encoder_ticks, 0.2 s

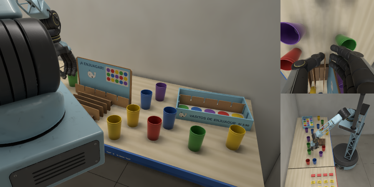R joints -95 58 -36 91 30 42 21, 344 674 110, 17 -7 -98, 86 49 12, 15, tips 0 -20 176, 30 18 178, 0 18 178, -30 18 178. Torso joints 628. Base. Camera 47 -386 584, 53 70 -49, 82 -58 5
963,2711,1635,3085,2393,2520,2285,15,0,-20,176,30,18,178,0,18,178,-30,18,178,628,0,0,2048

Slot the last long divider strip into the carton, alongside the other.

974,2709,1642,3099,2396,2510,2276,15,0,-20,176,30,18,178,0,18,178,-30,19,178,628,0,0,2048
